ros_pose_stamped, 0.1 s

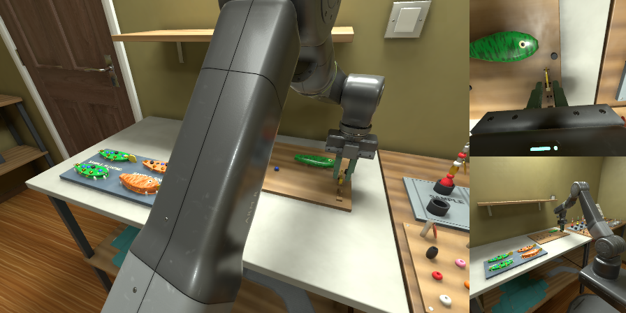R 638 -190 42, 0 0 -100, -2 -100 0, 20. Base. Camera 67 -121 421, 78 34 -53, 38 -93 -3
pose: {position: {x: 0.6376, y: -0.1904, z: 0.0417}, orientation: {x: -1.000, y: 0.008, z: 0.002, w: 0.001}}
gripper: {position: 0.0197}
base: {forward: 0.0000, left: 0.0000, turn_left: 0.000}

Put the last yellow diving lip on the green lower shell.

pose: {position: {x: 0.6375, y: -0.1904, z: 0.0385}, orientation: {x: -1.000, y: 0.008, z: 0.002, w: 0.001}}
base: {forward: -0.0001, left: 0.0000, turn_left: 0.000}
